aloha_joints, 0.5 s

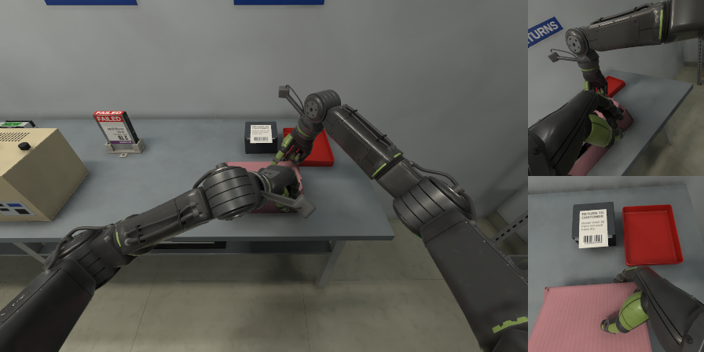R joints 69 18 -53 61 62 -84 73, 619 -71 94, -26 60 -75, 76 -36 -55, 81, tips 14 4 125, 24 95 126, 10 105 124, -9 41 65, -21 39 59. L joints 56 16 -62 120 28 -83 58, 433 -77 136, 13 -27 -95, -88 42 -23, 6, tips 15 -34 124, 24 -61 126, 6 -49 121, -10 -41 66, -21 -39 60. Torso joints 370. Base. Head -3 44. Camera 103 -4 542, 72 -4 -70, -5 -100 0
[0.971, 0.287, -1.079, 2.092, 0.491, -1.451, 1.004, 0.07, 0.015, -0.034, 0.124, 0.024, -0.061, 0.126, 0.006, -0.049, 0.121, -0.010, -0.041, 0.066, -0.021, -0.039, 0.060, 1.206, 0.311, -0.925, 1.070, 1.087, -1.467, 1.278, 0.84, 0.014, 0.004, 0.125, 0.024, 0.095, 0.126, 0.010, 0.105, 0.124, -0.009, 0.041, 0.065, -0.021, 0.039, 0.059, 0.370, 0.000, 0.000, 0.000, -0.051, 0.769]

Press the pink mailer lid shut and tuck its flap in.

[0.867, 0.332, -1.169, 2.080, 0.230, -1.294, 1.002, 0.21, 0.015, -0.034, 0.124, 0.024, -0.061, 0.126, 0.006, -0.077, 0.129, -0.010, -0.040, 0.066, -0.021, -0.039, 0.060, 1.203, 0.310, -0.926, 1.072, 1.093, -1.480, 1.286, 0.85, 0.015, -0.005, 0.124, 0.023, 0.095, 0.126, 0.007, 0.090, 0.125, -0.010, 0.041, 0.066, -0.022, 0.039, 0.060, 0.369, 0.000, 0.000, 0.000, -0.050, 0.769]
